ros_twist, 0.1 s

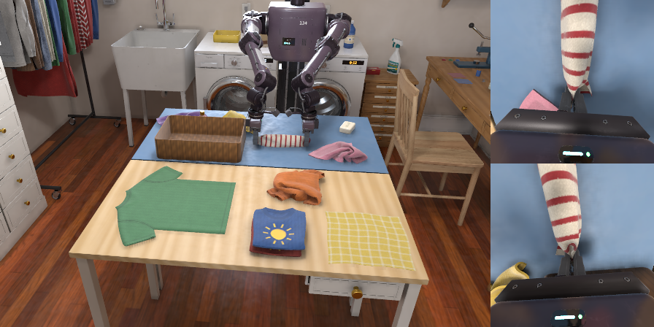R 659 -157 18, 0 0 -100, 100 0 0, 4. L 649 67 18, 1 1 -100, -100 -1 -1, 4. Base. Camera 2268 -43 870, -85 -8 -51, -10 99 0

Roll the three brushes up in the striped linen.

right_twist: {linear: {x: 0.000, y: 0.000, z: 0.000}, angular: {x: 0.00, y: 0.00, z: 0.00}}
right_gripper: {position: 0.004}
left_twist: {linear: {x: 0.000, y: 0.000, z: 0.000}, angular: {x: 0.00, y: 0.00, z: 0.00}}
left_gripper: {position: 0.004}
cmd_vel: {linear: {x: 0.000, y: 0.000}, angular: {z: 0.00}}
